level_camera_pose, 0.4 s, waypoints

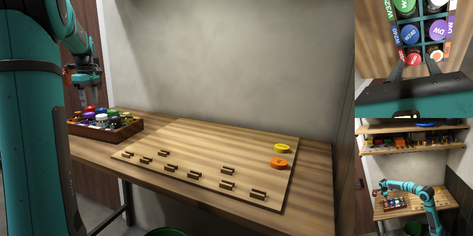R -368 227 920, 0 100 0, -37 0 -93, 55. Camera 331, -1 31 95, 100 2 0
R408557480500600500463500407055

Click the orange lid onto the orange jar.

R443552459500600500463500407055
